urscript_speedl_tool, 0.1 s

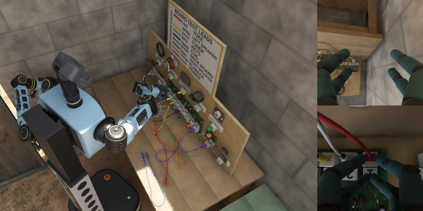R 41 1236 1209, 74 57 37, -45 1 89, 11, tips 19 -13 130, 19 14 130, -19 5 130, -19 -5 130. L -648 1131 1152, 57 67 48, -65 0 76, 65, tips 18 41 131, 19 -41 131, -19 -41 131, -19 41 131. Base. Camera 1318, 0 75 66, 100 0 0

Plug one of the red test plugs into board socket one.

speedl(in_tool([-0.001, 0.000, -0.009, 0.00, 0.00, 0.00]), a=5) # right
rq_move(255) # right
set_thumb([0.001, 0.024, -0.013]) # right
set_index([0.000, -0.040, -0.030]) # right
set_middle([0.000, -0.031, -0.031]) # right
set_ring([0.000, 0.031, -0.030]) # right
speedl(in_tool([0.000, 0.000, 0.000, 0.00, 0.00, 0.00]), a=5) # left
rq_move(105) # left
set_thumb([0.000, 0.000, 0.000]) # left
set_index([0.000, 0.000, 0.000]) # left
set_middle([0.000, 0.000, 0.000]) # left
set_ring([0.000, 0.000, 0.000]) # left
set_base([0.000, 0.000, 0.00])
